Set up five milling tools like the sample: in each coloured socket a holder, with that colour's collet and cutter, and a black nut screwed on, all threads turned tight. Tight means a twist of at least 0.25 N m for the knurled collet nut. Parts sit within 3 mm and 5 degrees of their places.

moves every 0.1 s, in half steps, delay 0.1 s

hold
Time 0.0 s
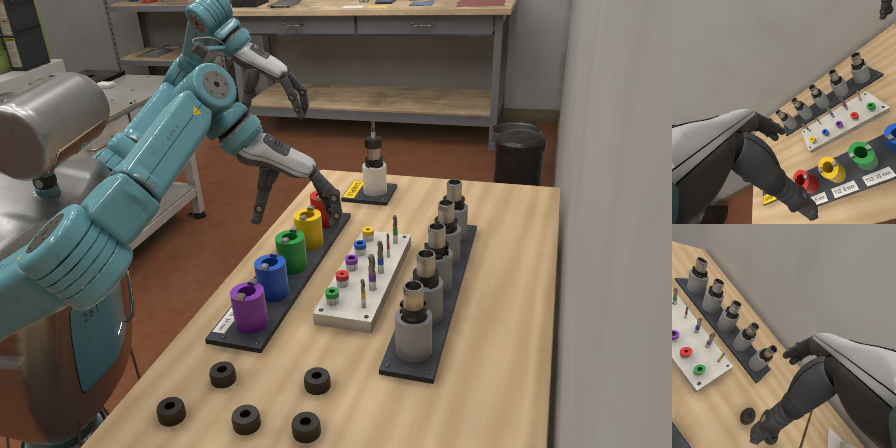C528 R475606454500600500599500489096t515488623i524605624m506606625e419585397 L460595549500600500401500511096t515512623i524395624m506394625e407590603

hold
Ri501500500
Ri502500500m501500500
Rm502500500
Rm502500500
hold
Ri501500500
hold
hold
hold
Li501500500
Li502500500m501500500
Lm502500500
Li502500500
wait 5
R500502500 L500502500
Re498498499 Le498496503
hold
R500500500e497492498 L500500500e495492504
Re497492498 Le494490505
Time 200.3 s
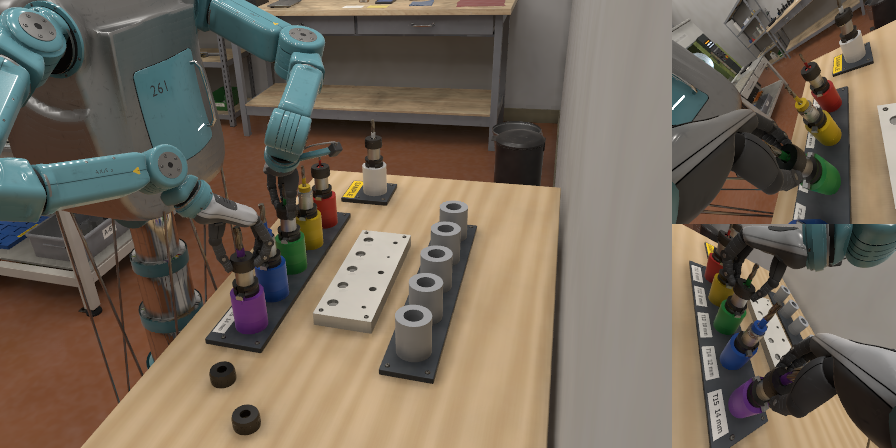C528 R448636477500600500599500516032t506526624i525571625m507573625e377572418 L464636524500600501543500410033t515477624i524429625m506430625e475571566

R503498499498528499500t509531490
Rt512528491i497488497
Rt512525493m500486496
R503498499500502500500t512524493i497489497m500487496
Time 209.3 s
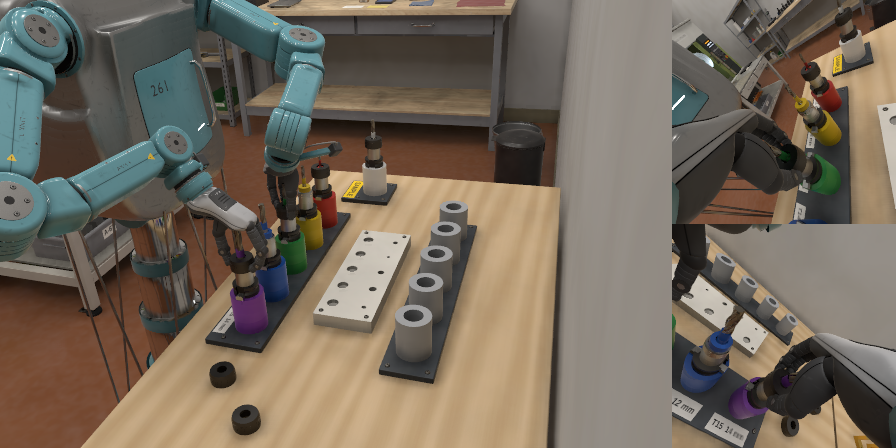C528 R448636476500600500591500459034t513522624i525569625m507571625e384585426 L464636524500600500543500409033t515477624i524429625m506430625e475571566

hold
Rt509527492i497487496 Lt497485497i499508498m500505499
Lt500501500i500501500m500501500
Li500499500m500499500
Lt499501500i500498500m501498500
Rt509528491i497486496 Lt499501500i500497500m500498500
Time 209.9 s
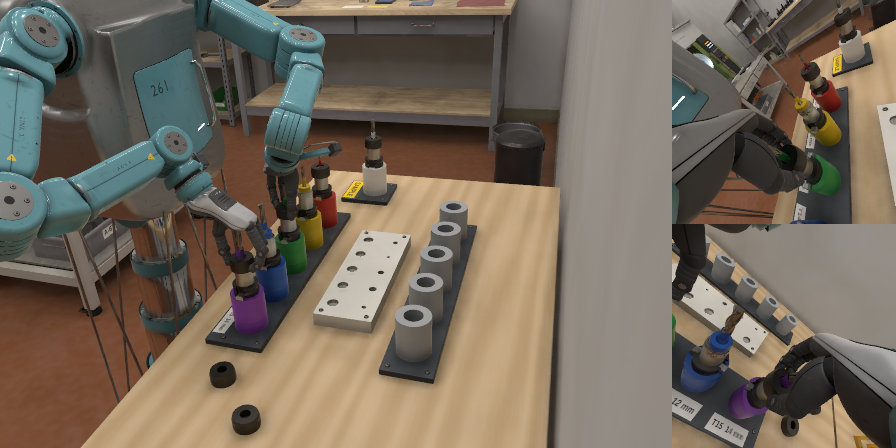C528 R448637476500600500591500459034t513522624i525569625m507571625e384585426 L464636524500600501542500409038t515480625i524427625m506428625e475571566

Lt500502500i500497500m500498500
Lt500507499i500493500m500492500
Li500496500m500494500
Rt510529491m498484494 Lt500504500i500497500
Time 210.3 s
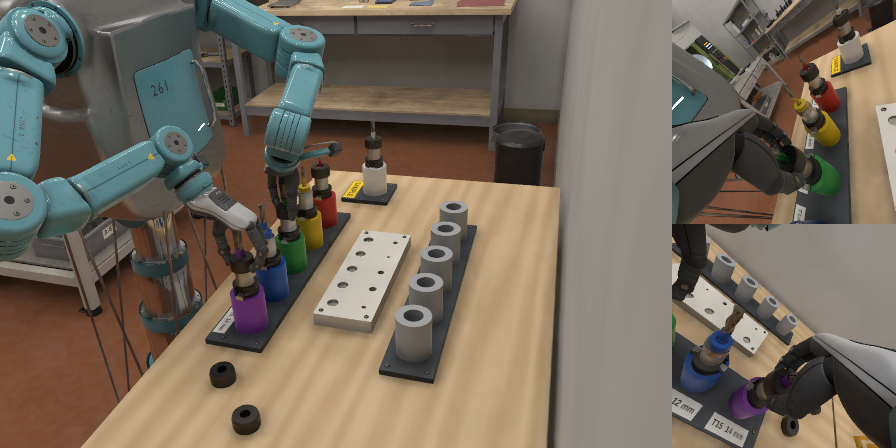C528 R448637476500600500591500459034t513522624i525569625m507571625e384585426 L464636524500600501541500409047t515484624i524422625m506423625e475571566

Lt500500501
Lt500499500
Lt500499500
hold
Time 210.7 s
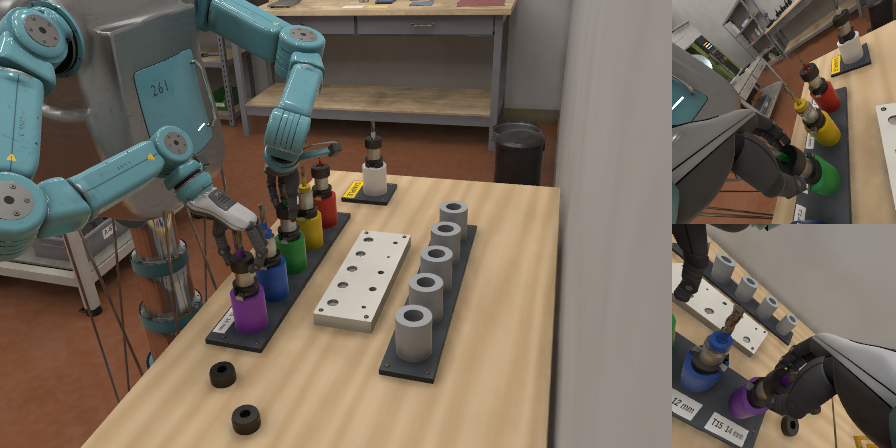C528 R448637476500600500591500459033t514522624i525570625m505571625e384585426 L464636524500600501541500409050t515486624i524421625m506421625e475571566

hold
R499500497500504500500
R499500497500508500500
R499500497500510500500
R499500497498510499500
R499500497498510499500
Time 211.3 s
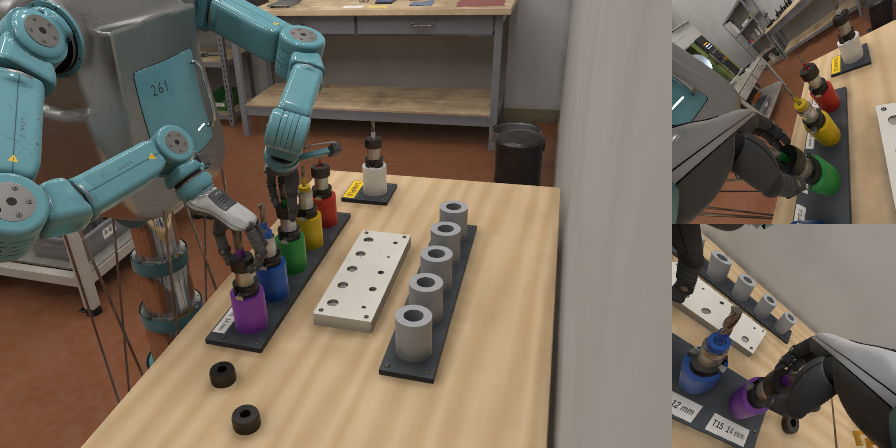C528 R448637476500600500589500455033t514522624i525569625m505571625e384586426 L464636524500600501541500409050t515486624i524421625m506421625e475571566

R499500497500510500500
R499500497500510500500t511529491i496485496m500486495
R498500496500510500500
R499500497500510500500
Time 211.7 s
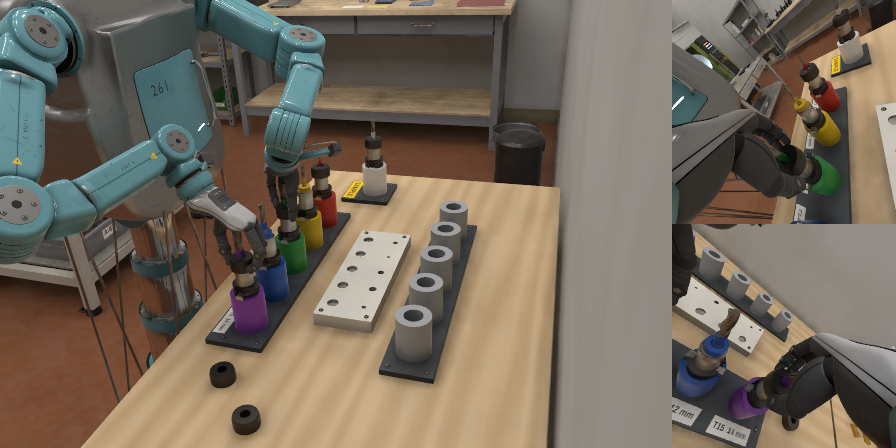C528 R448637476500600501587500450033t514522624i525569625m506571625e385587427 L464636524500600500541500409050t515486624i524421625m506421625e475571566

R499500497499508502500
R498500496499508502500
R498500496500508500500
hold
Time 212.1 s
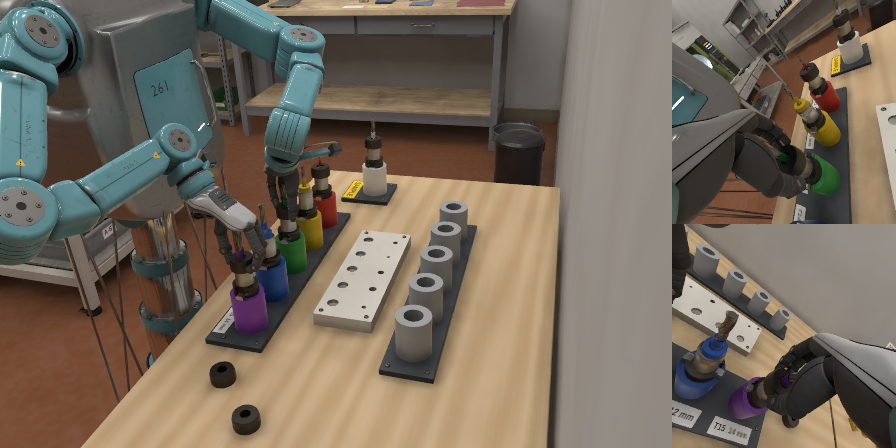C528 R448637477500600500585500448033t513522624i525569625m506571625e386588428 L464636524500600501541500409050t515486624i524421625m506421625e475571566

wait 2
Rt506515497i498492498m500492498
Rt500501500i500499500m500499500
Rt500499500i500501500m500501500
Rt500499500i500502500m500502500
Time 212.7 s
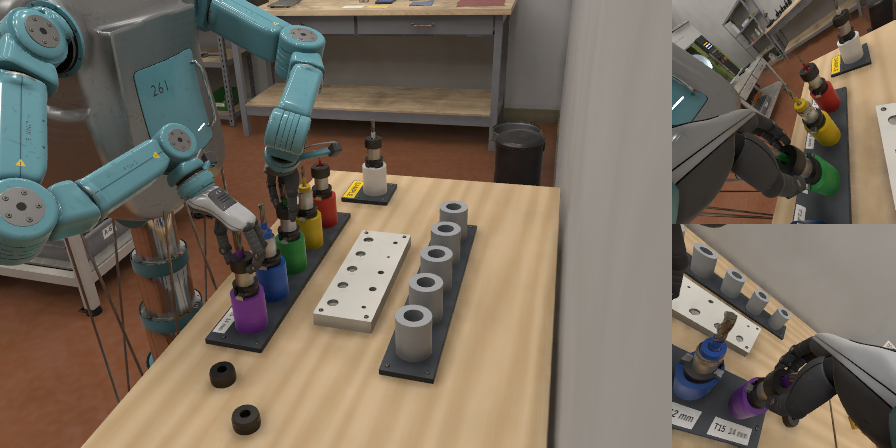C528 R448636476500600500585500447037t513520624i526572626m506572626e385588428 L464636524500600501541500409050t515486624i524421625m506421625e475571566

Rt501498500i499502500m500502500
Rt500498500i499502500m500503500
Rt501492500i499507500m500507500
Rt501494500i499508500m500505500
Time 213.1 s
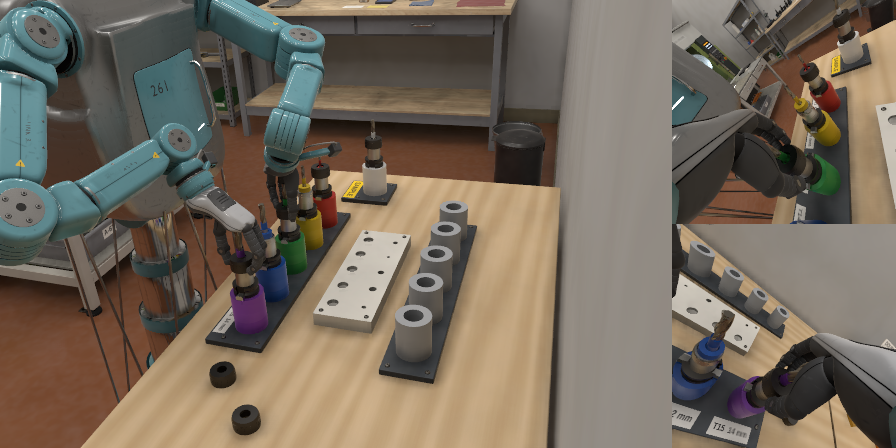C528 R448637476500600500584500446047t514516624i525577626m506577626e385588428 L464636524500600501541500409050t515486624i524421625m506421625e475571566

Rt501496500i499505500
Rt501500500
R500498500i500499500
R500496500
R501488498500498500500t500497500i500502500m500504500
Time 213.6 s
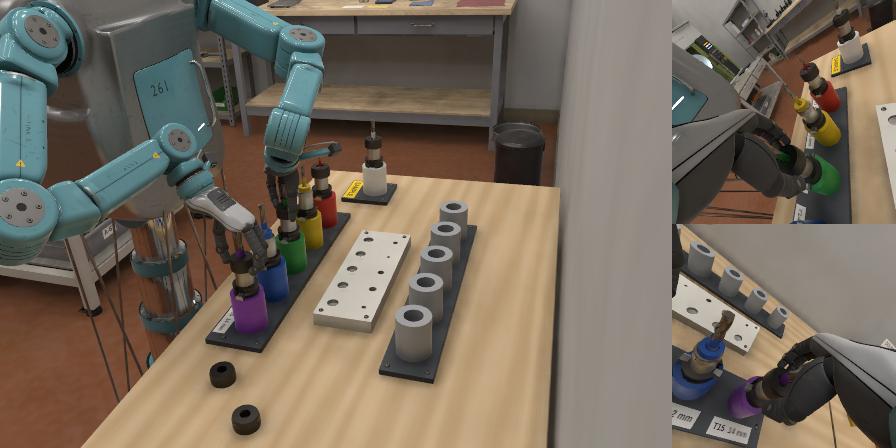C528 R448636476500600500584500446050t515514624i524580626m506579626e386588428 L464636524500600501541500409050t515486624i524421625m506421625e475571566

R499476497500494500500
R497474486500480500500
R493488471500458500500
R488510458500438500500
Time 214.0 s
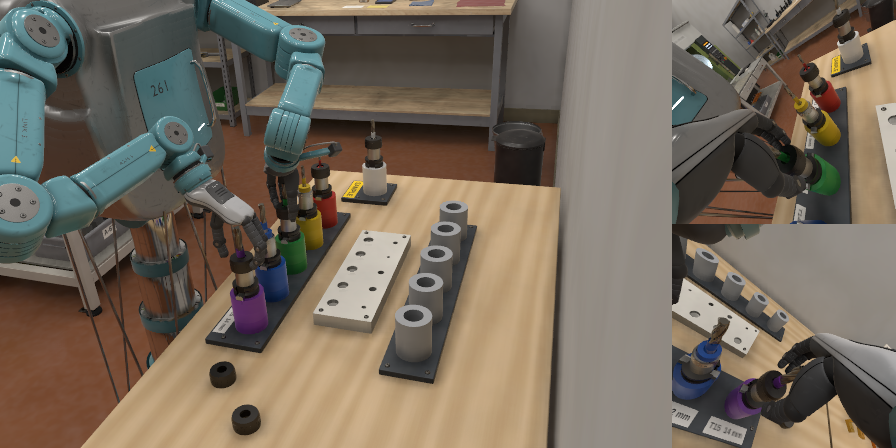C528 R447632473500600500592500460056t514512624i524582626m506582626e381581423 L464636524500600500541500409050t515486624i524421625m506421625e475571566

R485532448500424500500
R484548443500418500500
R484558443502416501500
R487552449503426499500e484452489
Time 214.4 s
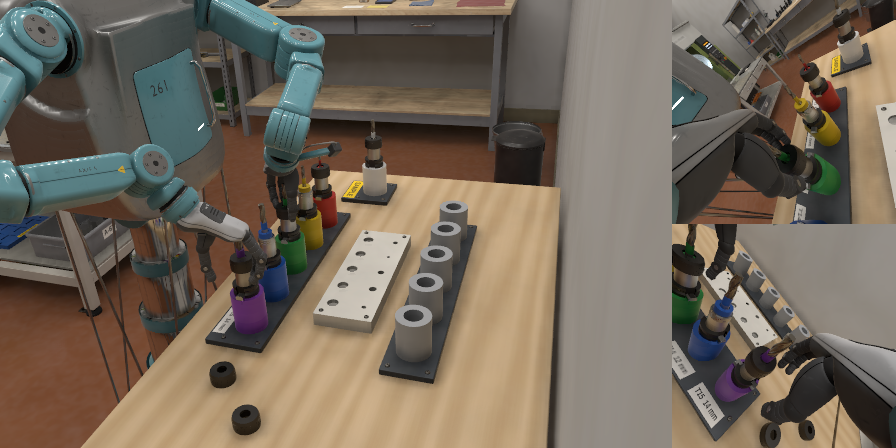C528 R444641462499600499599502517056t514511624i524582626m506583626e368564416 L464636524500600500541500409050t515486624i524421625m506421625e475571566

R492538458501444498500
R494530467501458498500
R492530473500462500500
R494530474500462500500
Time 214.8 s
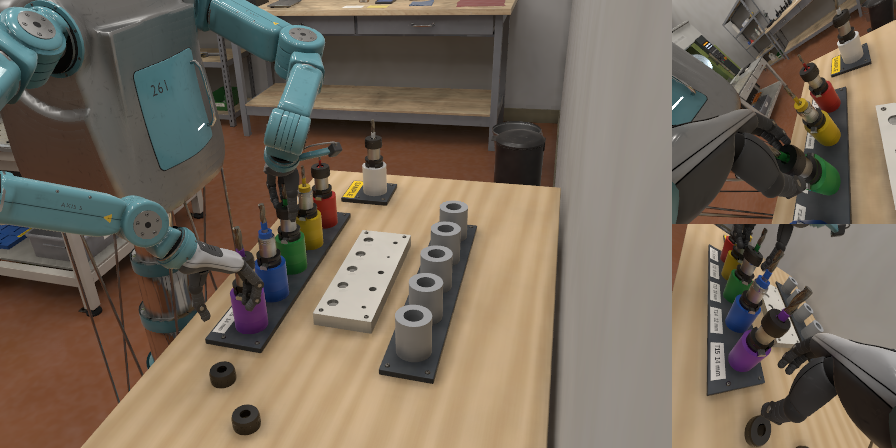C528 R442648455500600500588500547056t514511624i524582626m506583626e369560415 L464636524500600501541500409050t515486624i524421625m506421625e475571566

R494528474500462500500
R494528474500462500500
R494528474500460500500
R493528475500460500500
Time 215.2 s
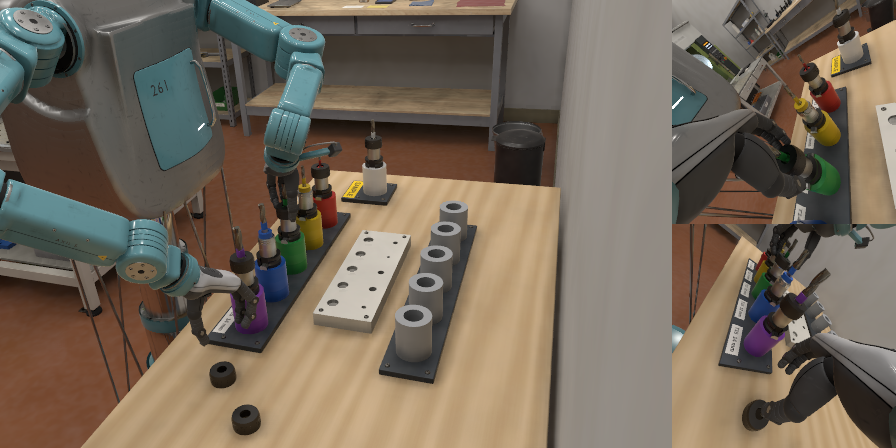C528 R441655449499600500569501572056t514511624i524582626m506583626e373562415 L464636524500600501541500409050t515486624i524421625m506421625e474571566

R494526477500462500500
R495524479501466498500
R496518485501476498500
R497510491500486500500
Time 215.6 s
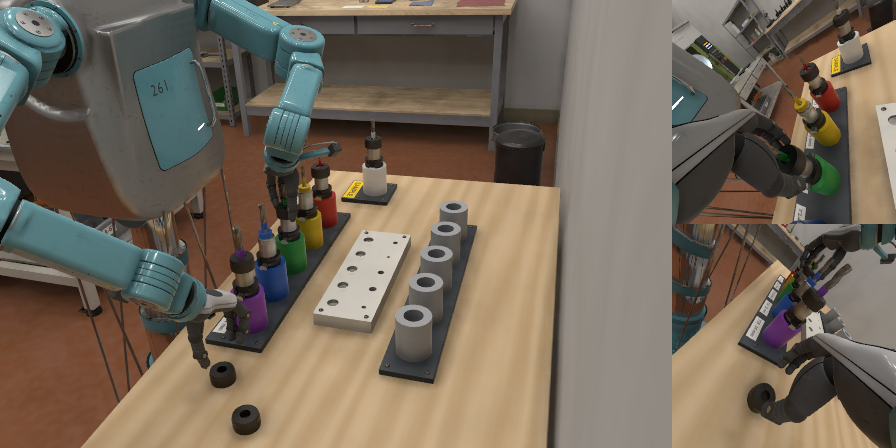C528 R440659445500600501552499586056t514511624i524582626m506583626e376567417 L464636524500600501541500409050t515486624i524421625m506421625e474571566

hold
hold
R499514497
R498530496
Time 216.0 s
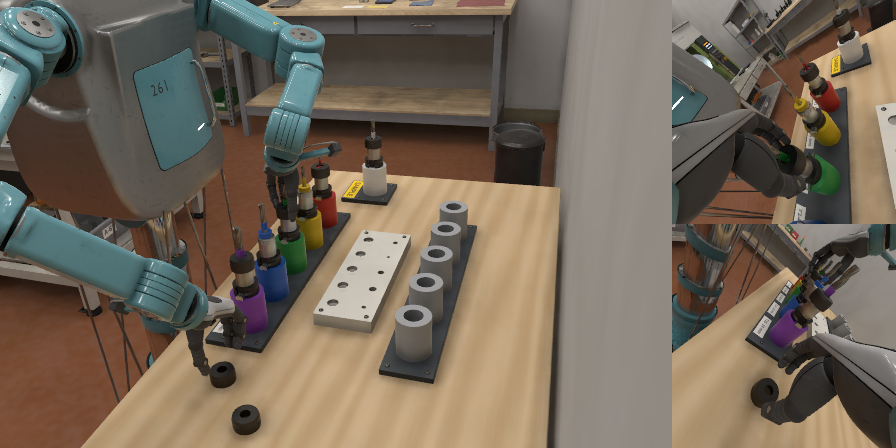C528 R440660444500600500548500588056t514511624i524582626m506583626e377568417 L464636524500600501541500409050t515486624i524421625m506421625e474571566

R498538496
R498538499498500499500t501503500i500497500m500497500 L500494500
R500528500t501509500i500492500m500491500 L500480500
R500516500t501513500i500488500m500488500 L503466502500496500500
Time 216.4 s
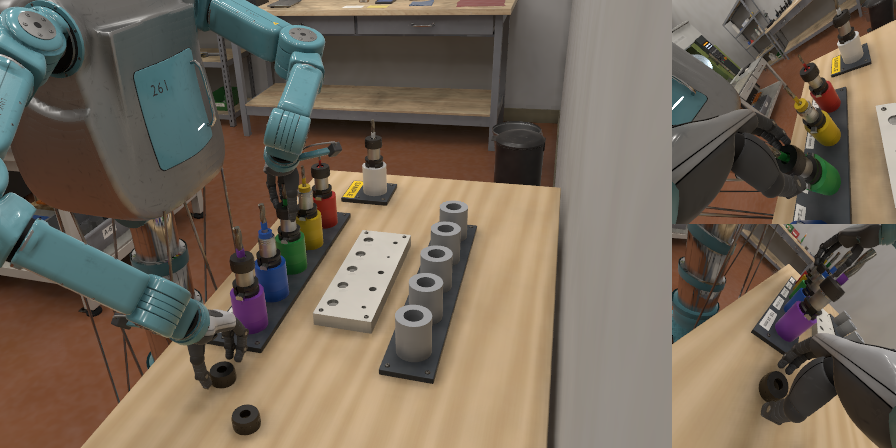C528 R439668443500600500548500588053t515513624i524580626m506581626e379572419 L464635524500600501541500409050t515486624i524421625m506421625e475570566

R500506500t500512500i500487500m500488500 L512462514500476500500
Rt500510500i500494500m500498500 L524466524500452500500e531482546
Rt500503499i500497499m500497499 L536476532499432502500e536484564
Rt501516496i499492498m500492497 L541486539499420502500e533496579
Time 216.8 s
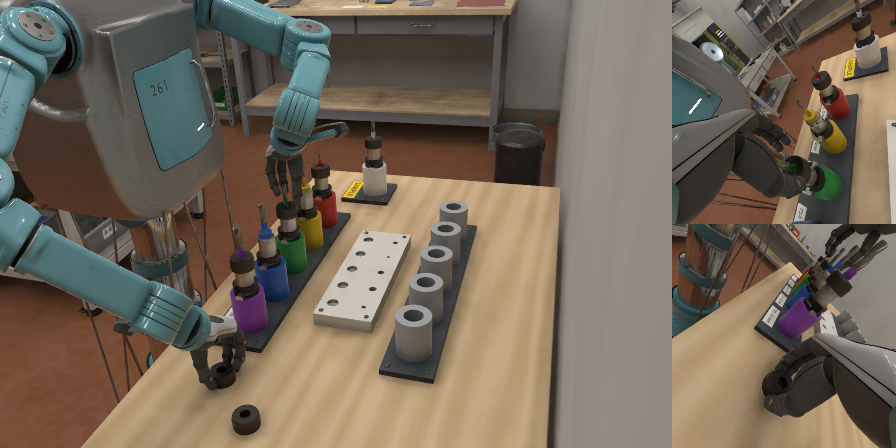C528 R440669443500600500548500588036t515521625i524571626m506573626e379573419 L469627528500600500567500426050t515486624i524421625m506421625e481567575

Rt502527492i498486496m500486495 L544494542500416500500e528504590
R500498500t503530490i498484495m500485494 L544496542500416500500e523506594
R499484502t503531490i498482495m500483494 L543496540500416500500e516506596
R501464503 L543496540499416502500e509506599
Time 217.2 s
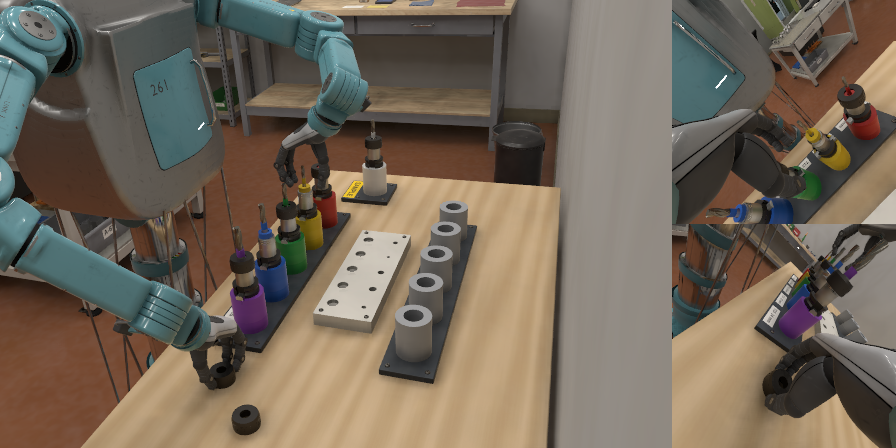C528 R439669443500600500548500588033t515523624i524570625m506571625e379572419 L477626536501600500596500471050t515486624i524421625m506421625e485567595

R505438511 L544498542499416502500e502504599
R508418520 L544498542500416500500e495502601
R511406530 L544498542500418500500e489498600
R511402537t503530490i497485496m499485495 L542498541500418500500e482496600
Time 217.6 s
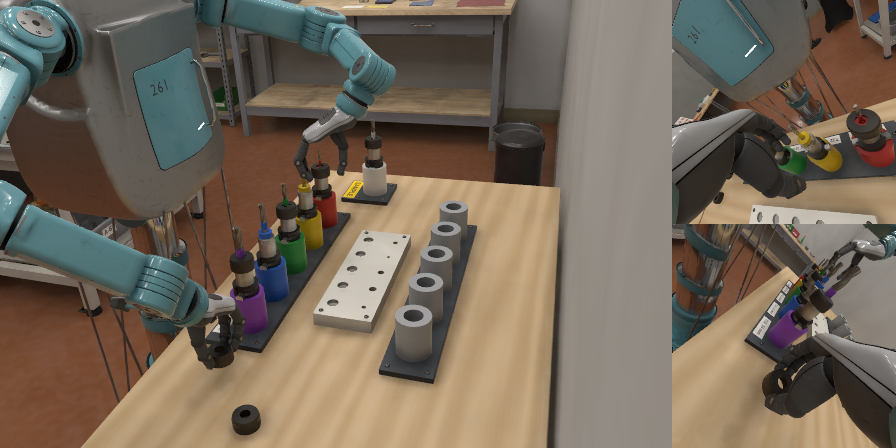C528 R440655446500600499548500588033t515522625i525569625m506571625e375563416 L486625545500600500594500533050t515486624i524421625m506421625e485568616

R511398540 L542500541500416500500e477494593
R512398542t504528491m500486495 L544500542500416500500
R513400541i497485496 L544500542500416500500
R515400542 L543500540498416499500
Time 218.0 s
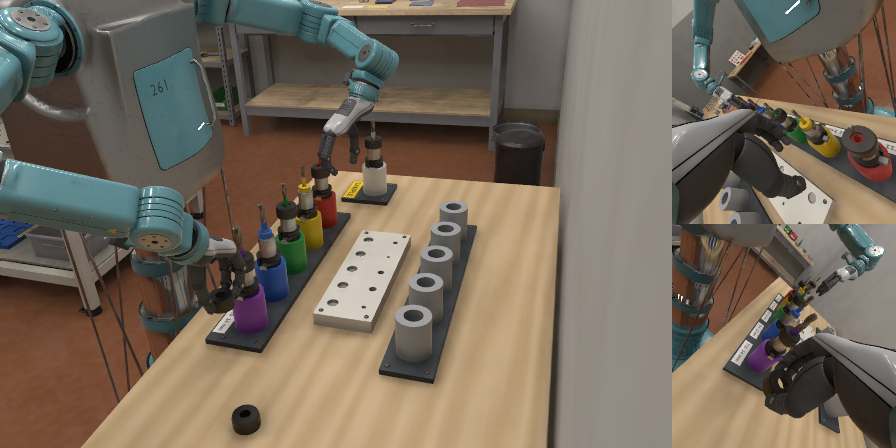C528 R443633455501600499548500588033t516522624i525570626m506571625e371555414 L495625554500600501558499581050t515486624i524421625m506421625e479566635

R516406550m500486496 L543500540498416499500
R519416560 L542502541500416500500
R524438578 L542502541500420500500e472478551
R531462592 L538500536500424500500
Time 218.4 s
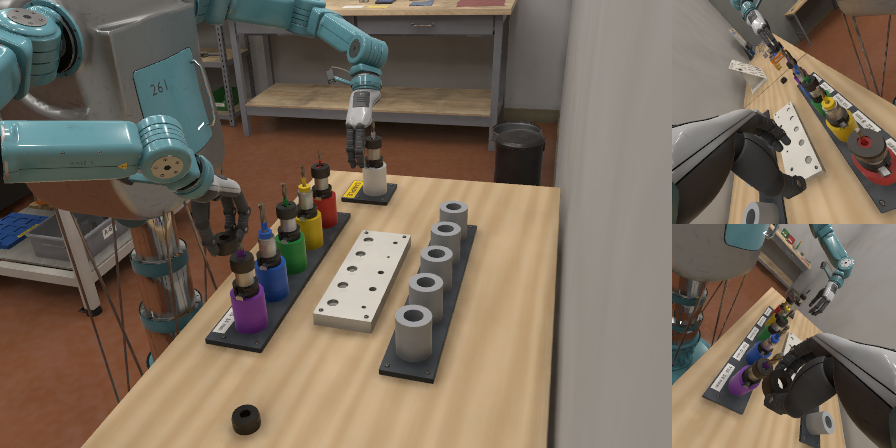C528 R447613469500600499548500588034t516522624i524570626m506571626e376554414 L505626563500600501493499600050t515486624i524421625m506421625e472563648

R534482602 L531498529498438499500
R535494604t502527492i498485496 L524500522497454501500
R533504606 L515500513499470502500
R532510605 L509500508500484500500
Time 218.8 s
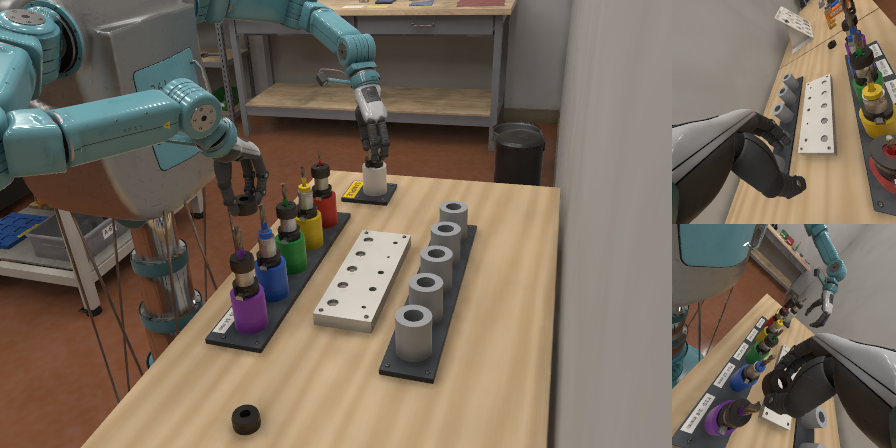C528 R454612491500600499548501588033t516522624i525570626m506571626e395560418 L510625568499600500458500591050t515486624i524421625m506421625e469561652

R533512603
R533512603 L502500501500498500500
R533510603e593524560
R533510603t501526492i497486496m499487495
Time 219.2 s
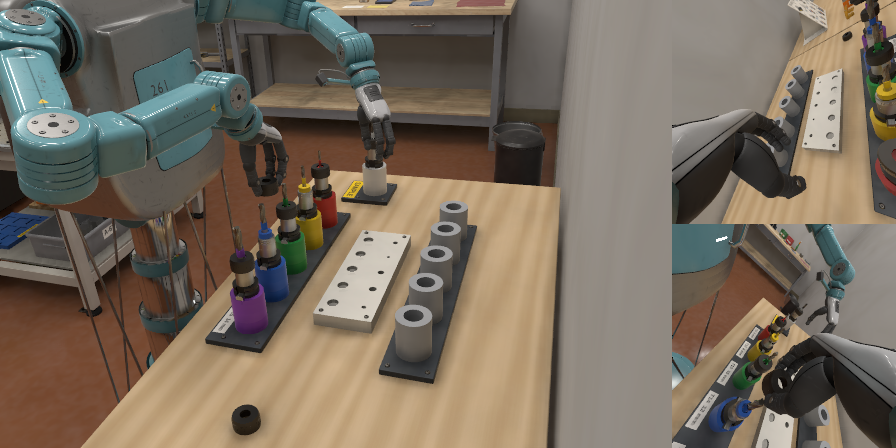C528 R461614513500600499548501588033t516522624i525570626m507571626e416566429 L511625569500600500456500590050t515486624i524421625m506421625e468561653

R533510603
R533512603
R531512599
R529510591t502528491i498485496m500487495
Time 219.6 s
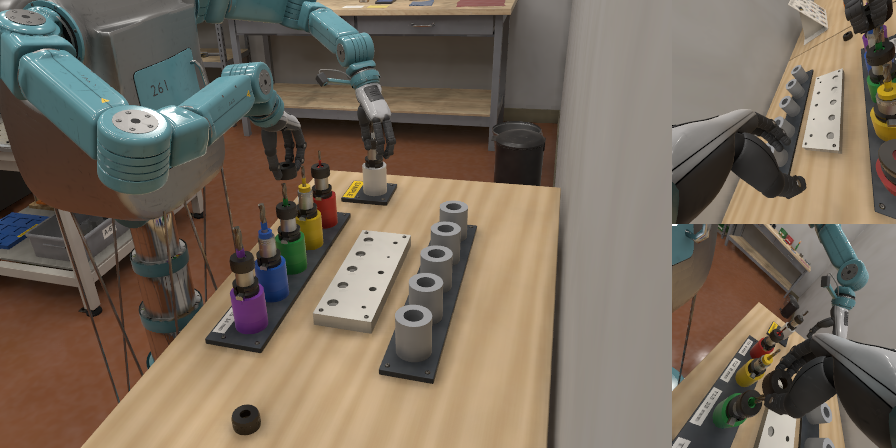C528 R468617535500600499548501588033t516522624i524570626m505571625e432571446 L511625569500600500456500590050t515486624i524421625m506421625e468561653

R523508572
R516504550
R509502528 L498500499
R506502516
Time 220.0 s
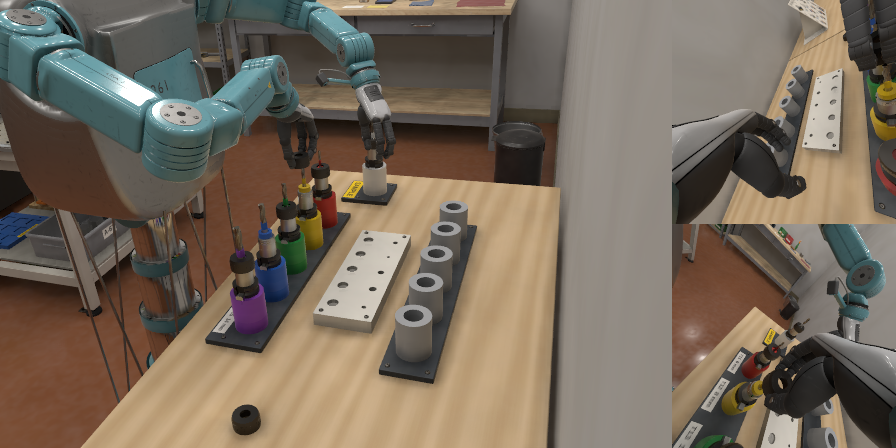C528 R472618546500600499548501588033t516522624i524570626m505571625e438573457 L511625569500600500456500590050t515486624i524421625m506421625e468561653

hold
hold
hold
R500512500
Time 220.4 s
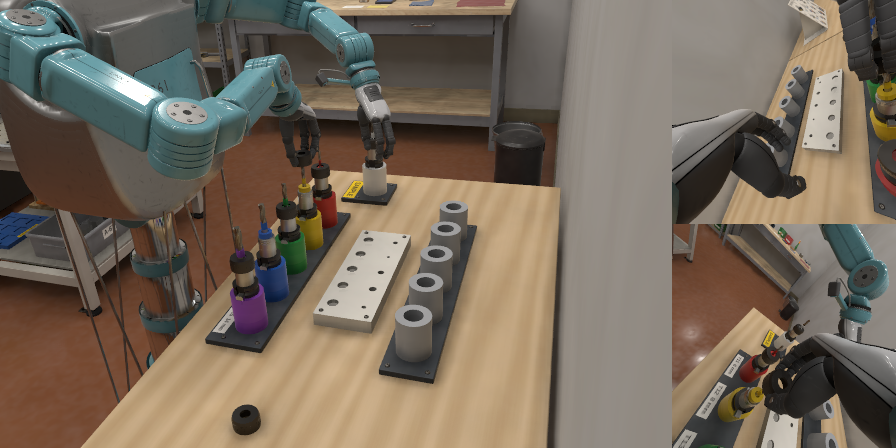C528 R472618548500600500548500588033t516522624i524570626m505571625e438573458 L511625569500600500456500590050t515486624i524421625m506421625e468561653

R500524500
R498530499
R498530499
R500534500e494510501
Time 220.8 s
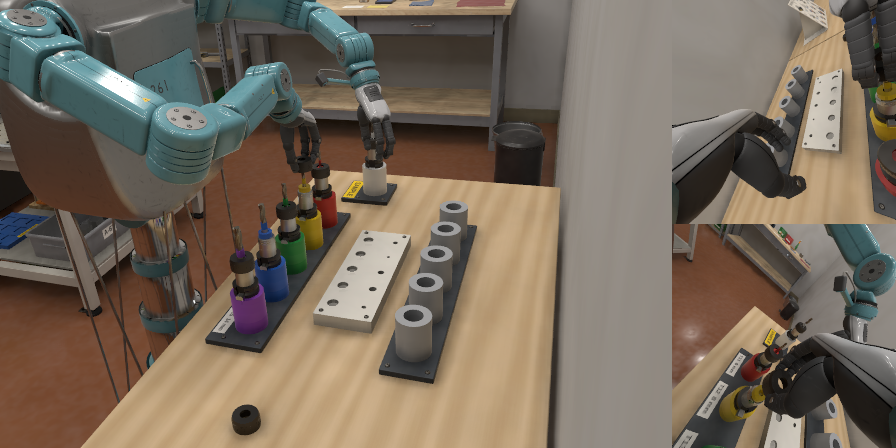C528 R472624547500600500548500588033t516522624i524570626m505571625e437576458 L511625569500600500456500590050t515486624i524421625m506421625e468561653

R500538500
R500542500
R500542500
R499530502
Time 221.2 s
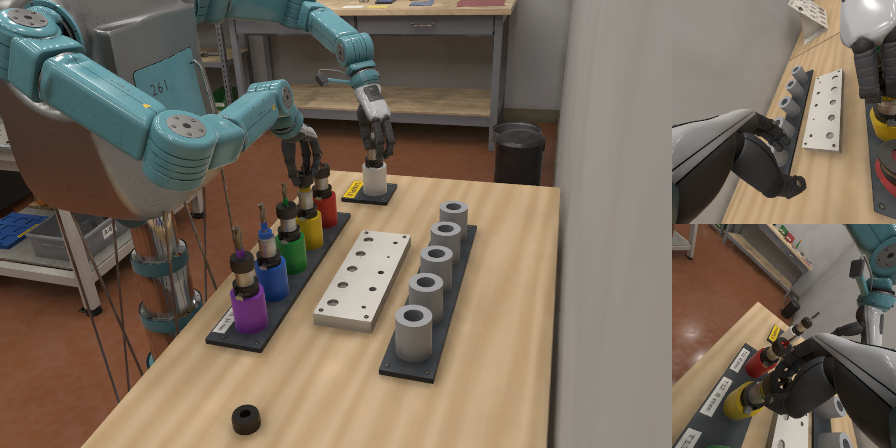C528 R472632547500600500548500588033t516522624i524570626m505571625e435580459 L511625569500600500456500590050t515486624i524421625m506421625e468561653

R500518500 L500500500
hold
hold
Rt500521494i499488497m501490497
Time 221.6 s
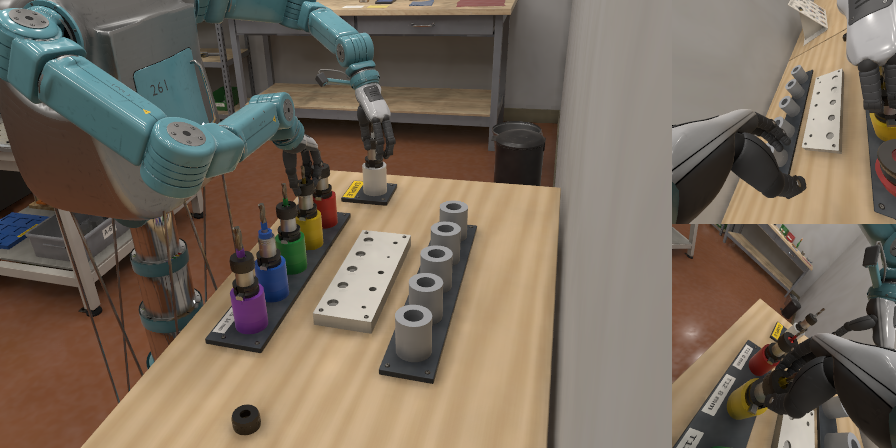C528 R472635548500600500548500588035t516521624i524570626m505571625e434581459 L511625569500600500456500590050t515486624i524421625m506421625e468561653

R500502500t500507499i500496499m500496499
Rt500499500i500501500m500501500
Rt500499500i499502500
Rt500499500i499502500m500502500
Rt500498500i500502500m500502500
Rt500495500i500506500m500505500
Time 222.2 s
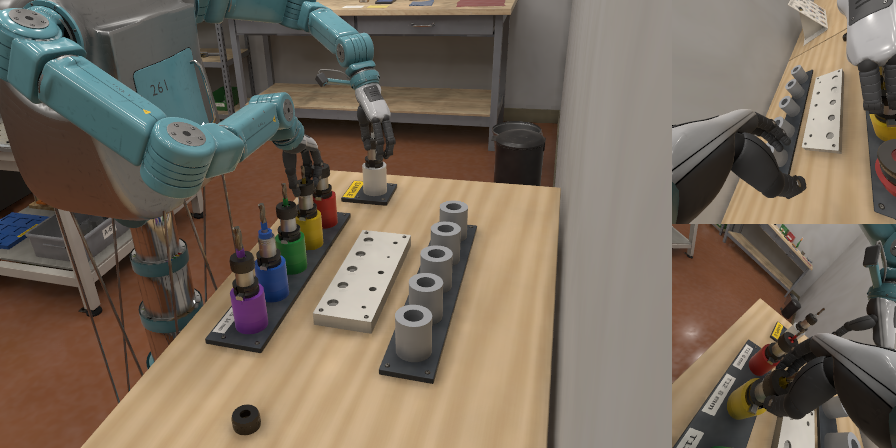C528 R472635548500600500548500588040t516519624i524573626m505574625e434581459 L511625569500600500456500590050t515486624i524421625m506421625e468561653

Rt500493500i500507500m500507500
Rt500495500m501505500
Rt500498500i500502500
hold
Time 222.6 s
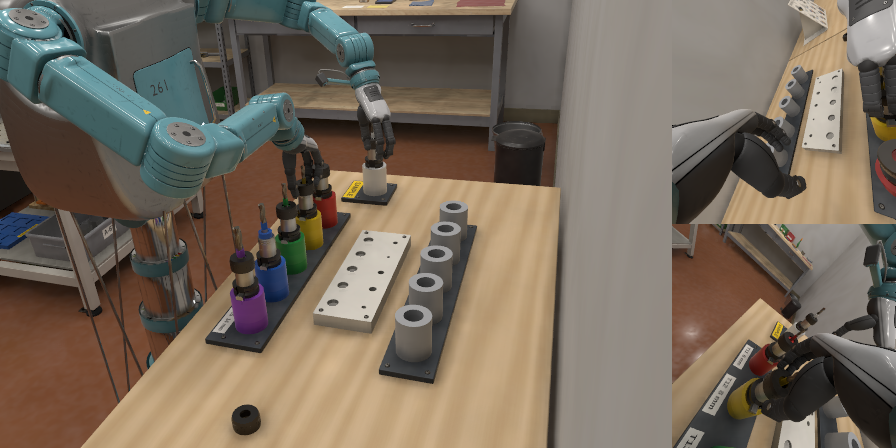C528 R472635548500600500548500588051t515514624i524579626m506580626e434581459 L511625569500600500456500590050t515486624i524421625m506421625e468561653

R500498500t500501500
R500492500t500498500i500502500m500502500 L498500499500498500500t500501500i500499500m500499500
R500478500i500503500m500503500 L486500493500490500500
R499462497 L469502486500478500500
R497438491 L446502472502460501500
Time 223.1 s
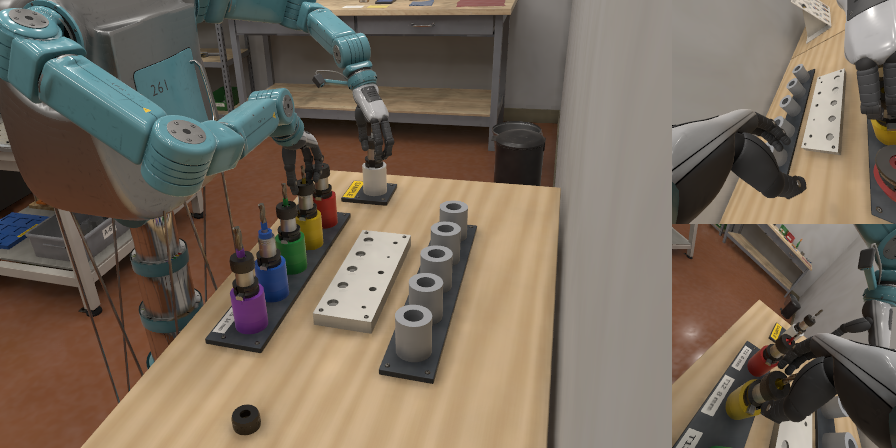C528 R472631547501600500548500588055t515512624i524582626m506582625e435579458 L508626567500600500449500586051t515486624i524420625m506420625e468562653

R496422478 L425500460502446501500
R494428449 L412498451501436498500
R489448422 L409498449499430497500
R484474401e453470416 L407500445498426499500
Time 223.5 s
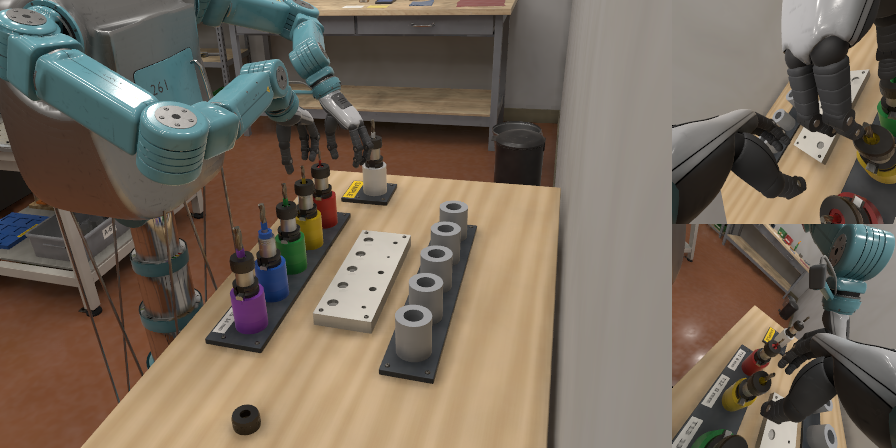C528 R470616535501600500548500588056t515512624i524582626m506582625e433571449 L488626557500600500414499550051t515487624i524420625m506420625e470573645

R482496393e437476415 L408502446498428499500e521590376
R483512388 L420512457500438500500e506582375
R482522390 L437526468503452499500e490568398
R482532393 L462538481503474499500
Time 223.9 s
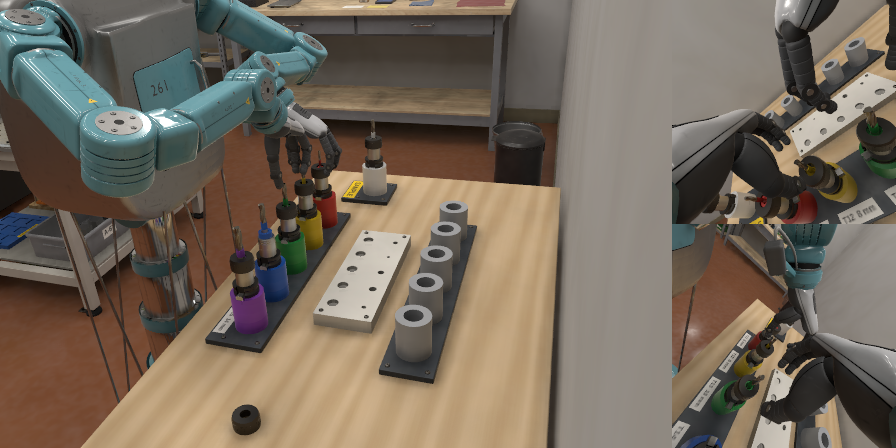C528 R466618511501600500548500588056t515512624i524582626m506582625e418568431 L473629548500600500401500512051t515487624i524420625m506420625e471590622

R484536394 L486540493500490500500t500497500i500503500m500503500
R485542395 L497532501t500491500i500508500m500508500
R484544396 L500520500t500488500i500512500m500512500
R484548396 Lt500489500i500512500m500512500
